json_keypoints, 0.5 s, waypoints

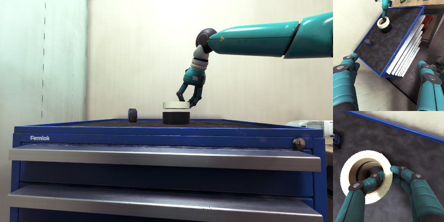R 674 -40 85, 49 24 -84, 43 -90 -1, 9, tips 0 -14 145, 12 11 146, -12 12 146. L 291 283 264, 64 -41 -65, -75 -50 -43, 126, tips 0 75 145, 12 -74 147, -12 -74 147. Camera 187 7 39, 100 8 3, 8 -100 0
{"right": {"points": [614.8, -69.2, 185.3, 667.7, -26.9, 85.2, 680.2, -52.9, 85.0], "thumb": [0.0, -14.2, 144.8], "index": [11.5, 11.0, 146.3], "middle": [-11.5, 12.5, 146.5]}, "left": {"points": [214.4, 332.4, 341.6, 236.2, 246.9, 232.3, 346.3, 319.8, 294.9], "thumb": [0.0, 75.2, 145.4], "index": [11.5, -74.1, 146.5], "middle": [-11.5, -74.1, 146.5]}}

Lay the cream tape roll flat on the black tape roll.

{"right": {"points": [615.5, -69.6, 170.2, 669.7, -30.5, 70.1, 678.3, -48.5, 69.7], "thumb": [0.0, 13.4, 128.9], "index": [11.5, -9.9, 135.5], "middle": [-11.5, -10.4, 135.4]}, "left": {"points": [214.3, 332.4, 341.7, 236.2, 246.9, 232.4, 346.2, 319.9, 294.9]}}
